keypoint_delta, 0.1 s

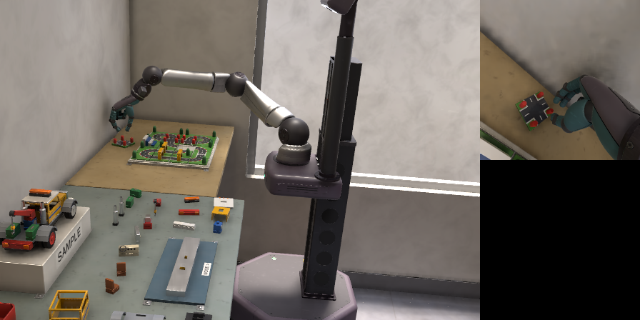R -422 565 1843, 1 100 0, -100 1 -8, 18, tips 15 30 124, 24 63 125, 6 64 125, -10 40 66, -22 40 59. Base. Camera 623, 2 34 94, 100 -6 0

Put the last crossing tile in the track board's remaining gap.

R497503502499501500499501500t500500500i500500500m500500500r500500500l501500500 B500500500
